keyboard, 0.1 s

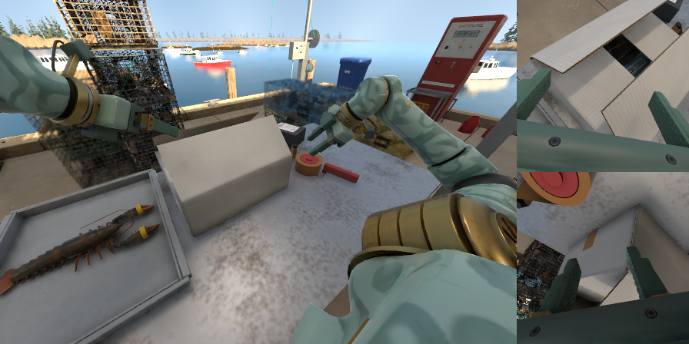R 176 273 498, -49 81 32, -4 35 -94, 52. L -243 160 368, 24 62 75, 95 0 -30, 110. Base. Head -49 38. Camera 1205, 0 61 79, 100 0 0

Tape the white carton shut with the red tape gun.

R> d23 f11 w8 k3 e6 j1 L> d7 f1 w11 e1
